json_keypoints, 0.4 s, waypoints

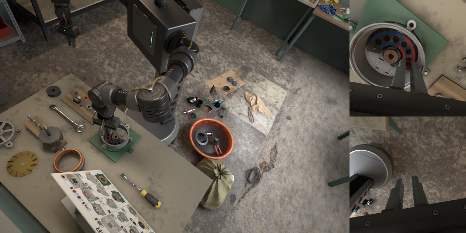R 418 -322 122, 0 0 -100, 60 -80 0, 18. L 485 282 63, 0 0 -100, 63 -77 0, 11. Base. Camera 646 783 973, -45 -37 -81, -80 58 18
{"right": {"points": [418.0, -322.2, 241.5, 406.8, -307.3, 121.5, 429.2, -337.4, 121.6]}, "left": {"points": [485.0, 282.4, 183.2, 494.8, 270.0, 63.2, 475.5, 293.7, 63.1]}, "base": [0.0, 0.0, 0.000]}

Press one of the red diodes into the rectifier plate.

{"right": {"points": [417.9, -322.1, 241.6, 406.7, -307.2, 121.6, 429.1, -337.3, 121.7]}, "left": {"points": [485.7, 280.7, 172.1, 492.2, 272.2, 52.1, 479.4, 288.2, 52.0]}}
